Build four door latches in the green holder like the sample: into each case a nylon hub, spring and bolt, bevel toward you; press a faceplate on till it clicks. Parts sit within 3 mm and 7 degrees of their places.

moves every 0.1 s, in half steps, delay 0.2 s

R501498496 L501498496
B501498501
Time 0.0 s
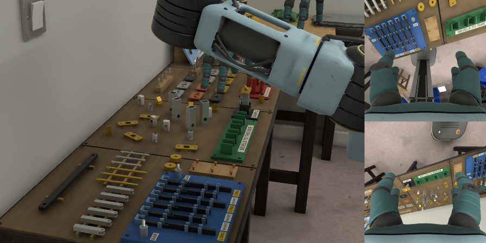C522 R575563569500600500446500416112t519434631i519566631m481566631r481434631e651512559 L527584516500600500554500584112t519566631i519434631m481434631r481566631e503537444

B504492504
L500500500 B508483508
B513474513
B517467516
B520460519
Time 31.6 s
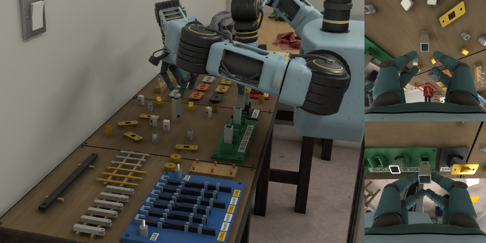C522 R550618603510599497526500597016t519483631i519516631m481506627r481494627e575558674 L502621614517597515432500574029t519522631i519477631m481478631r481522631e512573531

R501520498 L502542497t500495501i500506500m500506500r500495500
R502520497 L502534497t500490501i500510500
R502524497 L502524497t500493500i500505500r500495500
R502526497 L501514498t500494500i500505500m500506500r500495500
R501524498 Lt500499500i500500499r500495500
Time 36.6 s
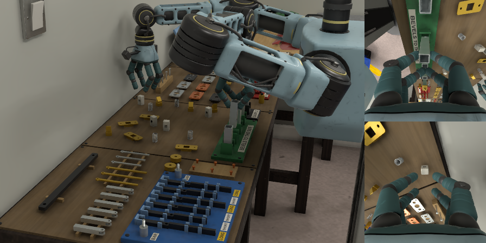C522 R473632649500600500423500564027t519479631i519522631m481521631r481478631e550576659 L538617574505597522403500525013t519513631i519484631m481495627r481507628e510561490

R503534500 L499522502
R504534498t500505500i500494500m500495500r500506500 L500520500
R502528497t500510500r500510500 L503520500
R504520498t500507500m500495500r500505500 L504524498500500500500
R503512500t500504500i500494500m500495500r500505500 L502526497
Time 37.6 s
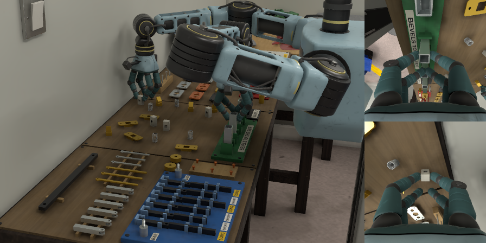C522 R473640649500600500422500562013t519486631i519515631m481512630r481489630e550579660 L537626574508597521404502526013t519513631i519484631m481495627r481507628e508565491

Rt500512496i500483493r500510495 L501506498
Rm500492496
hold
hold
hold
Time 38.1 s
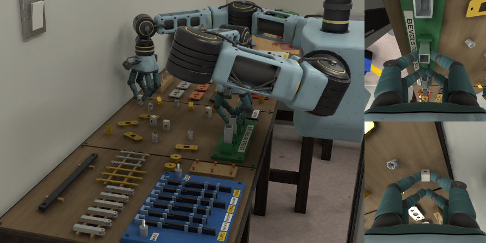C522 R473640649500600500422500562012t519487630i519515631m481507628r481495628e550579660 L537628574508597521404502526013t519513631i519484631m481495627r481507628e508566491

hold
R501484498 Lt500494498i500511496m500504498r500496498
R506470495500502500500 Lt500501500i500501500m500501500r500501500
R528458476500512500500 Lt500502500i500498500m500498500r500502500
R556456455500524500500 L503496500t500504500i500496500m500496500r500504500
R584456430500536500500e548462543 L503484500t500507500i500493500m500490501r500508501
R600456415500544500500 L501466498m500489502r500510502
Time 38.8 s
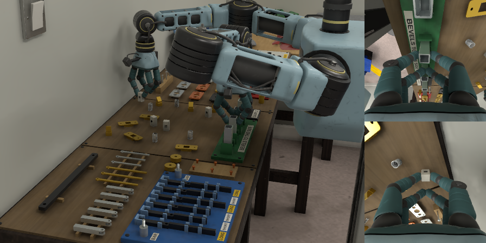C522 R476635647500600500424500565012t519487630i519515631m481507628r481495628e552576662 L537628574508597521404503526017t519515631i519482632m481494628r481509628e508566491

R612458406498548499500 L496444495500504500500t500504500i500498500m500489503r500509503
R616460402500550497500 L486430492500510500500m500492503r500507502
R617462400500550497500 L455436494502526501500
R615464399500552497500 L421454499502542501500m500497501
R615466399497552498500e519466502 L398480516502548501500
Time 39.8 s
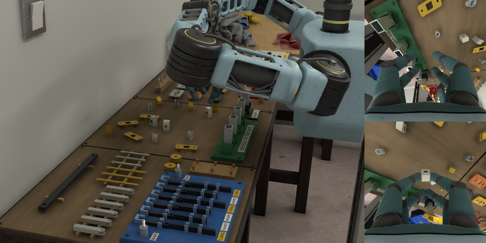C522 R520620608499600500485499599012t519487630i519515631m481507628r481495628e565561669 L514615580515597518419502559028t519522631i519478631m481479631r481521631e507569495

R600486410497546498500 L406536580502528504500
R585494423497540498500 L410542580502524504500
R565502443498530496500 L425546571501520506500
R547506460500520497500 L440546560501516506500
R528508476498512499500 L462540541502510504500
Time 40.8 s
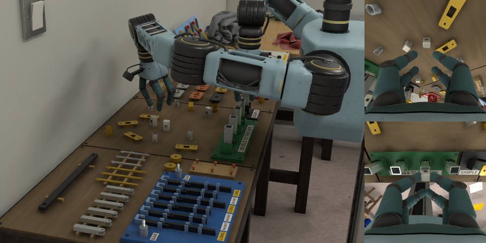C522 R545618585500600500525500597012t519487630i519515631m481507628r481495628e560552659 L487630603518597514440500580028t519522631i519478631m481479631r481522631e509579526

hold
hold
hold
R501506498496498502500 L502512497
R503510500492496507500 L502526497500498500500
R502512501 L502536497
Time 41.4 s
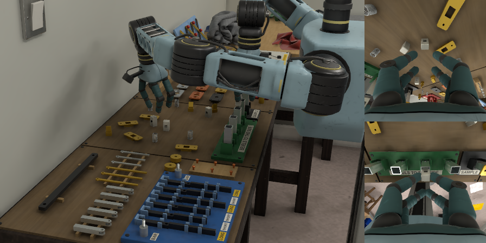C522 R545618585500600499525501597012t519487630i519515631m481507628r481495628e560552659 L486631604518597514439500579028t519522631i519478631m481479631r481522631e509579526

R503510500e506502509 L501534498t500494500i500506500m500505500r500494500
R501508498e503498502 L501528498t500490500
R501508498 L502520497t500495500i500506500m500505500r500494500
R502516497 L502512497t500495500i500506500m500505500r500494500
R504524498 Lt500499500i500501500m500505500r500495500
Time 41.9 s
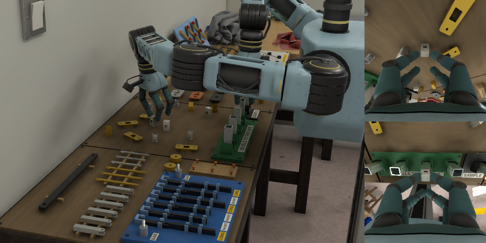C522 R545620585497600497524504597012t519487630i519515631m481507628r481495628e561553661 L486638603518597514439500579016t519514631i519482632m481483631r481517632e508582526

R503520500 Lt500499500i500502500m500503500r500498500
Lt500495498i500508497m500506498r500493497
R501502498 Lt500491496i500516494m500511495r500488494
Lt500488495i500520491m500515493r500484492
hold
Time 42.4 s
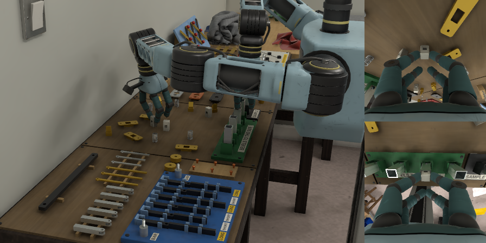C522 R546624586497600497524504597012t519487630i519515631m481507628r481495628e560554661 L486639603518597514439500579013t519513631i519484631m481490630r481509630e508583526

Lt500488495i500520491
Rt500506498i500491497m500496498r500504498 L501490498i500519492r500491496
Rt500501500i500501500m500499500r500499500 L501476498
Rt500498500i500502500m500502500r500498500 L513458492500504500500
Rt500496500i500504500m500504500r500496500 L532440481500514500500
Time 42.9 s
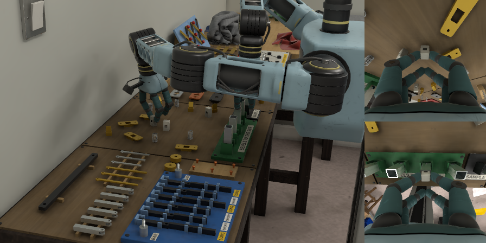C522 R545624585497600497524504597013t519487631i519516631m481507628r481494628e560554661 L486638603518597514439500579012t519513630i519485631m481493628r481505628e508582526

R500492503500502500500t500493500i500505500m500507501r500491501 L556430465500526500500
R500480513498504499500t500494500m500509502r500490502 L584430448500538500500
R497470535500510497500i500501499m500509502r500490502 L603436435500548500500e490464430
R492470561501520496500m500507502r500493502 L615442429498554499500
R482478588500532493500t500500501i500499500 L619452424498558499500
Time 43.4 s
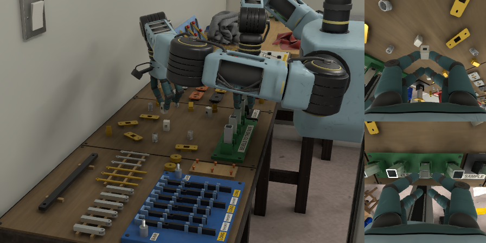C522 R545621588498600496526505596026t519480631i519521631m481516629r481485630e563554663 L499624596519598511455499589012t519513630i519485631m481493628r481505628e506575516

R472490611500542490500t500501500 L622458424497560498500
R458506621498554489500m500501501 L623464422497560498500
R442524614498564489500e557542545 L624472420497560498500
R434540593498566489500 L615480423500558497500
R431550559498560489500 L600490432500550497500
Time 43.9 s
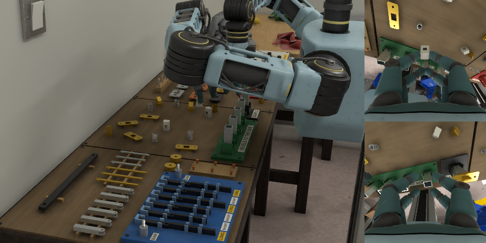C522 R538620610503600494555504583024t519480631i519521631m481520631r481481631e578563677 L524616580521598501496499600012t519513630i519485631m481493628r481505628e506571503

R440552530500546493500 L578500446500540497500
R457548511501532496500 L556510462497528498500
R474536501504520498500 L536512475497518498500
R488524499503510500500 L521512486498510499500
R497512498 L510508493
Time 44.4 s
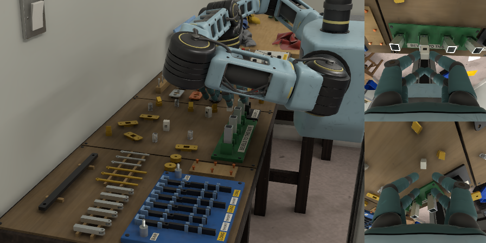C522 R527629617507599491578500562024t519480631i519521631m481520631r481481631e577566677 L539615570521598496523500597012t519513630i519485631m481493628r481505628e506571500

hold
hold
R501500498
hold
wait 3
R501512498 L501504498
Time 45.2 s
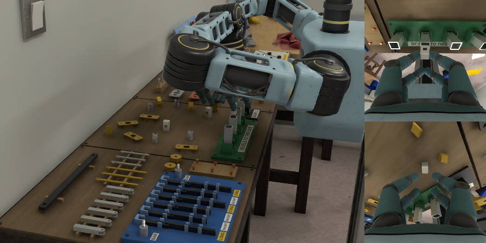C522 R526631617507599492580500560024t519480631i519521631m481520631r481481631e575567677 L541617569522597494526500597012t519513630i519485631m481493628r481505628e506572500

R501526498500498500500 L502510501
R502536497 L502512501
R502536497t500504500i500495500m500495500r500504500 L503510500
R501528498 L501508498
R501520498t500504500i500495500m500495500r500504500 L501510498
Rt500504500i500494500m500495500r500504500 L501516498
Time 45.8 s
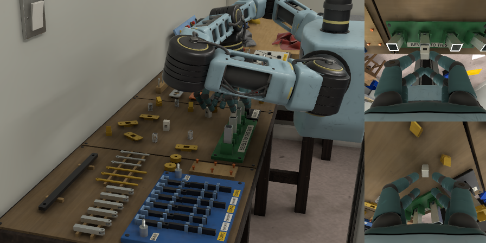C522 R526637617507599492580499561021t519482631i519519631m481518631r481482631e573569677 L541619569522597494526500597012t519513630i519485631m481493628r481505628e505573500

Rt500504500i500495500m500495500r500504500 L502524497
Rt500504500i500495500m500495500r500504500 L502520497
Rt499500500i500498499m500499500r500502500
Rt500504498i500492497m500494497r500505498
Rt500508496i500485493m500488494r500511495
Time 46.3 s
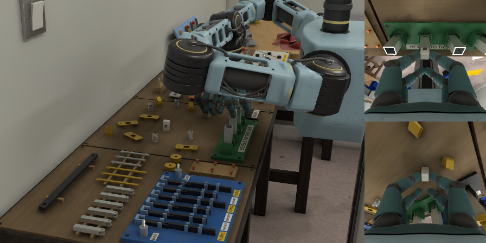C522 R526639617507599492579500561011t519486631i519514632m481512631r481487631e573570677 L541622569522597494526500597012t519513630i519485631m481493628r481505628e505574500

Rt500512495i500481492m500484492r500515493
Ri500482492
R504492498500502500500i500482492 Lt500494498i500510496m500505498r500495498
R505478496500504500500 Lt500499500i500499500m500501500r500501500
R511460488500512500500e507478498 Lt500502500i500498500m500498500r500502500
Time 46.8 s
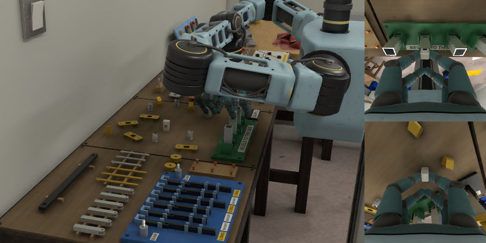C522 R526639617507599492580500561009t518487630i519512631m481505628r481493628e573570677 L541623569522597494526500597012t519513630i519485631m481493628r481505628e505575500

R521440478502526501500 Lt500504500i500496500m500496500r500504500
R533426465500544500500 L500496500500506500500t500507500i500495500m500492501r500509501
R546418452500562500500 L496490502500516500500t500507500m500491502r500511502
R556420445500576500500 L488484506500532500500t500504500i500498500m500491502r500510502
R561428441500584500500 L477482510500548500500r500507502
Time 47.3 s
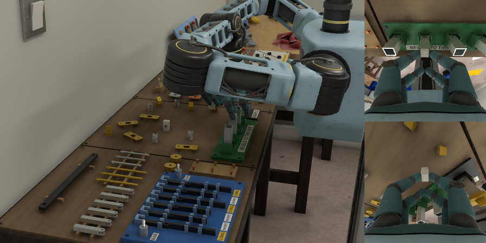C522 R530629613505599491589500545009t518487630i519512631m481505628r481493628e576564677 L541622569522597494527500596022t519518631i519480631m481488629r481511629e505574500

R559442444498582499500e515452484 L461484519500566500500t500501500m500495501r500505501
R553460449500574497500 L444490525500580500500r500504501e502496544
R543480459500558497500 L427494531500588500500e507478545
R531498471498542499500 L414498536500590500500m500498500e511464543
R520508483498526499500 L401502539502590501500e514460545
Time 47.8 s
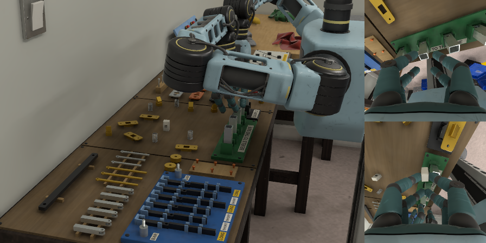C522 R541616602498600490600501490009t518487630i519512631m481505628r481493628e579554673 L533619573518597485565500576027t519522631i519479631m481480631r481520631e505573508

R512512491498514499500 L391508543502586501500e515464546
L382516544503582502500e513482552
R502504497 L377522545503578502500e511500556
L385530541502570504500
L402536534500558503500
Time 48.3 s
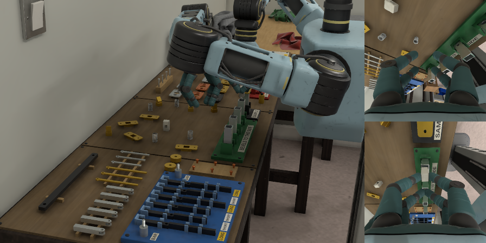C522 R544617599497599490597500475009t518487630i519512631m481505628r481493628e579553673 L513621581508597478596498528027t519522631i519479631m481478631r481521631e508568516

L428538526500542503500
L452538517502526504500
L474530508502514504500
L489522502
L496512499
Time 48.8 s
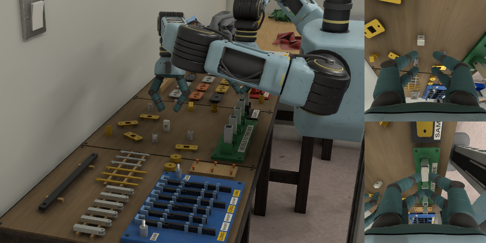C522 R544617599498599490597500475009t518487630i519512631m481505628r481493628e579553673 L493629588498597477599499488027t519522631i519479631m481478631r481521631e510573526

hold
hold
hold
hold
Rt501511496i499482492
Ri499482492
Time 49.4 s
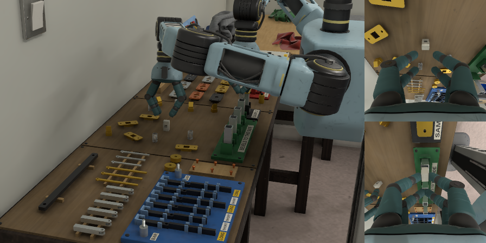C522 R544617599498599490597500475009t518487630i519512631m481505628r481493628e579553673 L492631589497597477599500486027t519522631i519479631m481478631r481521631e509573526

Ri499482492
Ri499482492
Ri499482492
Ri499482492 L502502497
R500504497i499482492 L502514497
R500508497 L502526497
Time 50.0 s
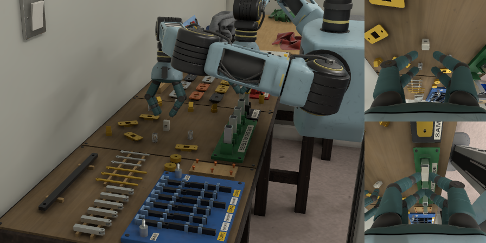C522 R544617599498599490597500475009t519487630i519512631m481505628r481493628e579553673 L492631589497597477599500486027t519522631i519479631m481478631r481521631e509573526

R500510497 L502534497
R501510496 L502534497t500495500i500506499m500505500r500495500
R502510497 L502528497t500490500m500510500
R502510497 L501520498i500506500r500495500
R503516500 L501512498t500495500i500505500m500504500r500495500
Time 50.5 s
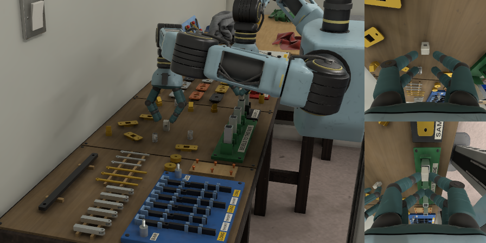C522 R544619599498599490597500475009t519487630i519512631m481505628r481493628e578554673 L492637588497597477599500486023t519520631i519481631m481480631r481520631e509576526

R501522498 Lt500501500i500499500m500503500r500495500
R501520498 Lt500498499i500504498m500502499r500497499
Lt500493497i500510496m500509496r500492496
Lt500488495i500517493m500515493r500486493
Lt500488495i500518493m500515493r500486493
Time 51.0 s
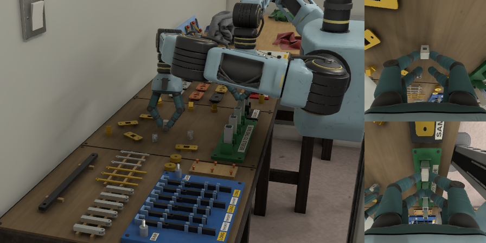C522 R544623599498599490597500475009t519487630i519512631m481505628r481493628e577555673 L492639589497597477599500486015t519514631i519484631m481488630r481513631e509577526

hold
Lm500508496r500492496
Rt500506498i500491496m500495498r500505498 L505494494500496500500
Rt500501500i500501500m500499500r500499500 L511486488500490500500
Rt500498500i500502500m500502500r500498500 L525474476500478500500
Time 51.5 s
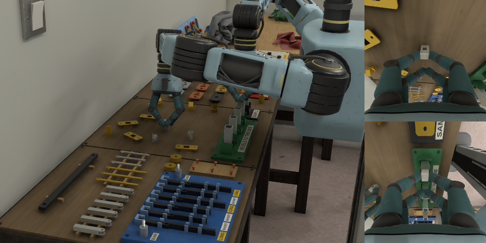C522 R544623599498599490597500475009t519487630i519512631m481505628r481493628e577555673 L492639588497597477599500486012t519513630i519485631m481495627r481507628e509577526

Rt500496500i500504500m500504500r500496500 L543462462500462500500
R496492499t500494500i500505500m500509501r500494501 L559454447500446500500
R488478503t500494500m500510502r500492502 L575448433501432498500
R466470512499500502500t500497500m500509502r500493502 L585446426501424498500
R439470525497500500500m500506501r500494501 L590444422498418499500
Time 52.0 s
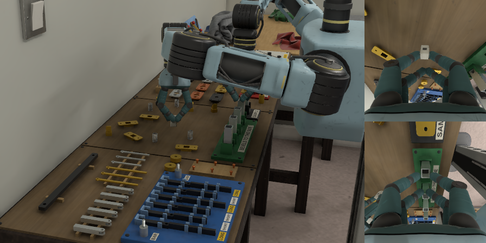C522 R543622600498599490597500475020t519481631i519518631m481512629r481487629e577555673 L501631581503598478599500516012t519513630i519485631m481495627r481507628e507573516

R413480537496500502500i500501500m500505501r500495501 L590446422498416499500e503468412
R389490549494500501500 L589450424498416499500e508466412
R374500556495500504500 L591454425500416497500e514468411
R366508560495500504500 L591458425498414496500
R363516560495500504500t499500500m500501500 L584464430498420496500
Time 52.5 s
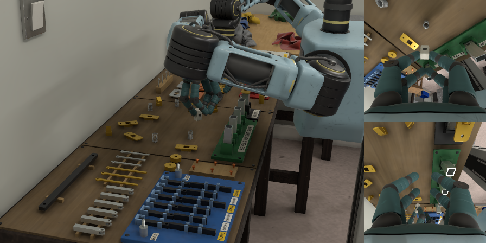C522 R527618606498599486597499475023t519480631i519520631m481519631r481481631e576557674 L518621566513598484576500565012t519513630i519485631m481495627r481507628e507567501

R363522560495500504500 L574474441498430496500
R366528560494502505500e441524471 L557486453500444497500
R366534560494502505500e439524465 L542498467500458497500
R377538555e439530462 L528506479500474497500
R395538547496500505500e443534463 L517508488498486499500
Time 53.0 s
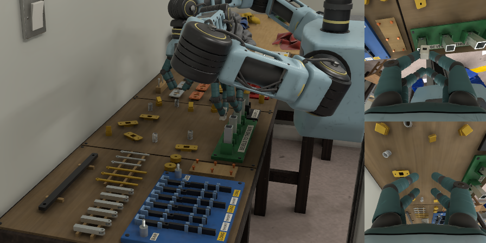C522 R495623620497598480597498475023t518480631i519520631m481520631r481480631e564563669 L534616553521598494532499595012t519513630i519485631m481495627r481507628e512563481

R421538536 L508506493
R445534524499500504500 L505504496498498499500
R468526513
R484516505
R493510502
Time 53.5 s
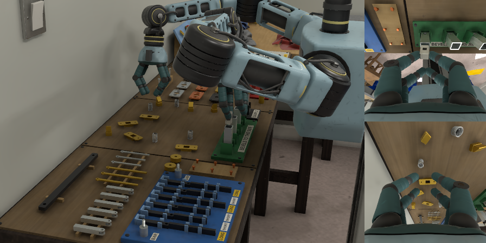C522 R479630628496598478597498475023t518480631i519520631m481520631r481480631e554569662 L536617552522597494526500597012t519513630i519485631m481495627r481507628e512563479

hold
hold
hold
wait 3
R503498500
hold
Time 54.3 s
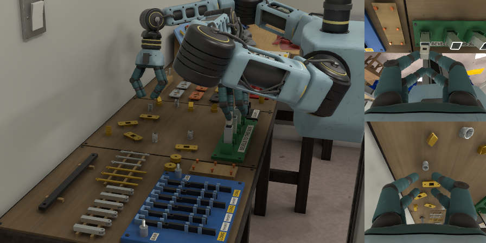C522 R478632628495598479597499475023t518480631i519520631m481520631r481480631e553570662 L536617552522597494526500597012t519513630i519485631m481495627r481507628e512563480

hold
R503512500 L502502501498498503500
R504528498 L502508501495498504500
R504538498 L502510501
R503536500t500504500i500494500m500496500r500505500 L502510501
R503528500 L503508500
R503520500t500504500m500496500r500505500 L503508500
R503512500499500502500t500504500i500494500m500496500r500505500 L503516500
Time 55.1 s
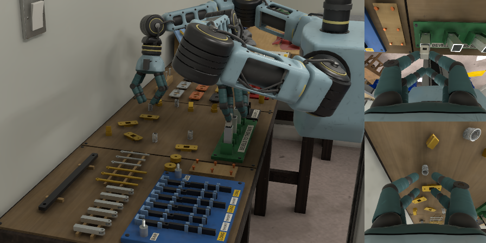C522 R478637628495598479597499475022t518481631i519519631m481519631r481481631e553572662 L536618552521597492525502597012t519513630i519485631m481495627r481507628e512563481

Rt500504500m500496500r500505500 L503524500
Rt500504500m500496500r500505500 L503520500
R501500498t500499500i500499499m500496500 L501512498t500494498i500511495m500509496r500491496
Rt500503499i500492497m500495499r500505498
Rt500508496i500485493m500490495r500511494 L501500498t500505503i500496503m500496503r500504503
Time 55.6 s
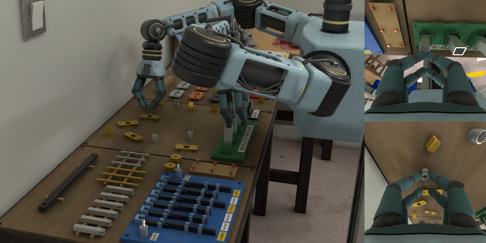C522 R478640628495597478597500475011t518486631i519513632m481513631r481489631e553573663 L537622552521597492525503597000t519506628i519494628m481495627r481507628e511565482

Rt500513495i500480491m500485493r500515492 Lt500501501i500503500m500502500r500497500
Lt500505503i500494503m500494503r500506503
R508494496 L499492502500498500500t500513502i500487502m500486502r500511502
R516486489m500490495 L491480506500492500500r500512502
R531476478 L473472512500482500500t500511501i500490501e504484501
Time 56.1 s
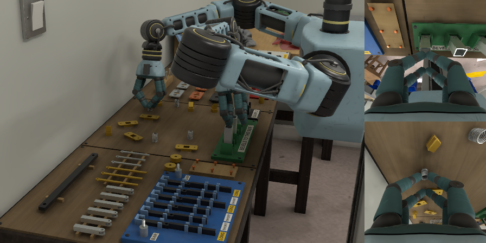C522 R478640628495597478597500475008t518487630i519511631m481506628r481495628e553573663 L536622552521598492525502597001t519509630i519492629m481493629r481509630e511565481

R549466464 L451472526502466501500t500503500
R570460450 L425480537502452501500
R587454437 L404492548502438501500
R598452428 L389506555502430501500
R605452423e540462517 L383518557503424502500
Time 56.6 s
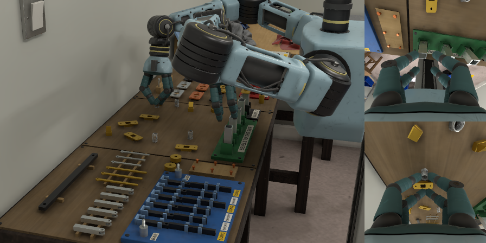C522 R485635623494597478597500475008t518487631i519511631m481506628r481495628e557570666 L529618556522598496508502600025t519521631i519480631m481480631r481520631e512563482

R609454421 L379528555503424502500
R611454421500500497500 L379536555503424502500e486512542
R611456421 L389542549503432502500
R610460420 L405544544503442502500
R610462420 L429542532502454504500
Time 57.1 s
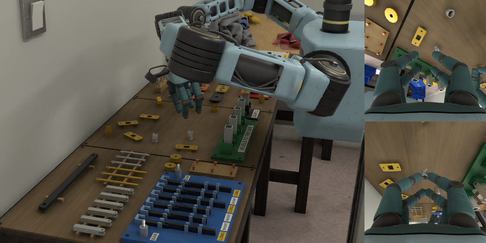C522 R509624605493597479597501474008t518487630i519511631m481506628r481495628e567560670 L502622570521597510452501587024t519521631i519480631m481480631r481520631e508565491

R610466420 L452538521500468503500
R605472423e505464484 L472530511500480503500
R592480434e501466478 L486520505
R574490448 L494512501
R554500461
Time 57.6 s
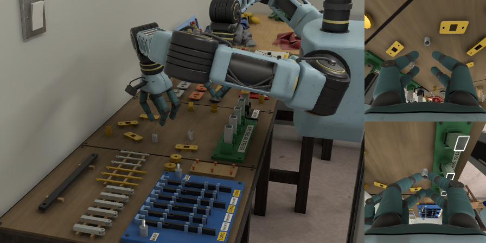C522 R531617589493598479597501474008t518487630i519511631m481506628r481495628e569553667 L489631576517597515430501571024t519521631i519480631m481480631r481520631e507569496

R536506475
R520508487
R509506494
hold
hold
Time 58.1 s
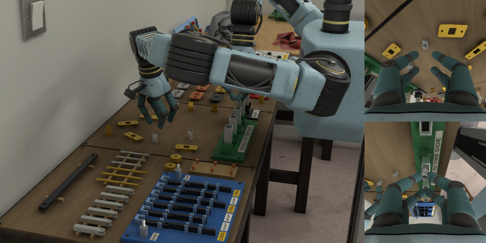C522 R540618583494598479597500475008t518487630i519511631m481506628r481495628e569550665 L488632576516597516429500571024t519521631i519480631m481480631r481520631e507569496

hold
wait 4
R501504498 L503514500
R501510498 L503528500
R501512498 L501538498
R503510500 L501536498t500494500i500505500m500505500r500495500
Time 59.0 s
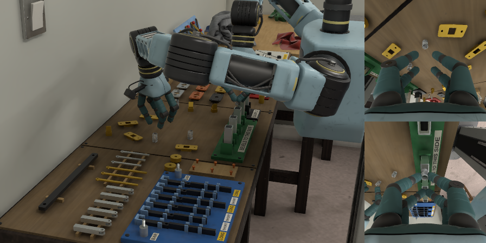C522 R540618582495597478597500475008t518487630i519511631m481506628r481495628e568551665 L488633576516597516429500571024t519521631i519480631m481480631r481520631e506570496

R503508500 L501530498
R503508500 L504522498t500494500r500495500
R503512500 Lt500494500i500505500m500505500r500495500
R503516500 L503506500t500495500i500505500m500505500r500495500
Li500505500r500495500
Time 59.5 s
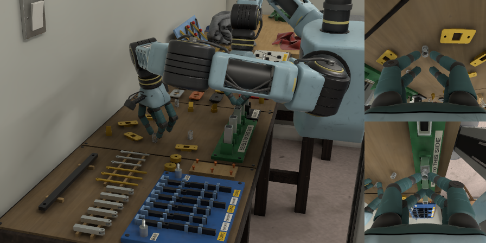C522 R540620582495597478597500475008t518487630i519511631m481506628r481495628e568551665 L488639576516597516429500571015t519515631i519484631m481484631r481516631e506573496

R501506498 Lt500497499i500504499m500502499r500497499
R501502498 Lt500493497i500510496m500508497r500492496
Lt500489495i500517492m500514494r500486493
Lt500488494i500519491m500514493r500486493
L501498498t500487494i500519491m500512494r500488494
